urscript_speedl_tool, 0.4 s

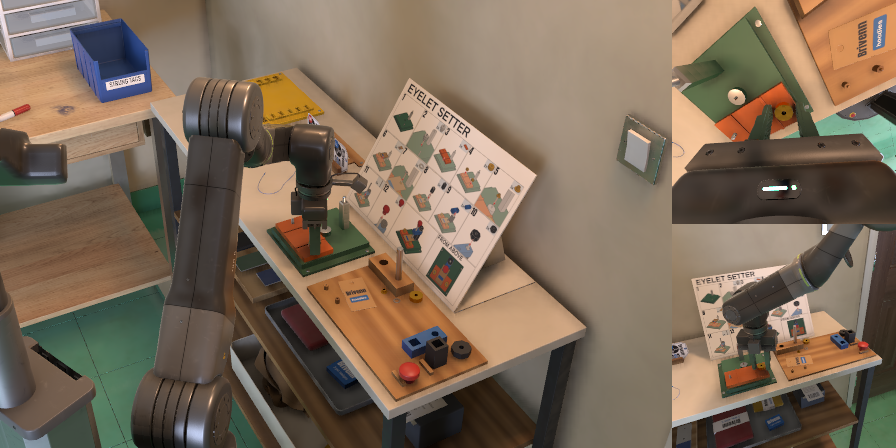R -38 1087 1414, 0 100 0, 3 0 -100, 33. Base. Camera 1136, 0 59 81, 100 0 0

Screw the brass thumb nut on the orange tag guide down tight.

speedl(in_tool([0.001, 0.001, 0.000, -0.01, 0.00, -1.78]), a=5)
rq_move(227)
set_base([0.000, 0.000, 0.000])
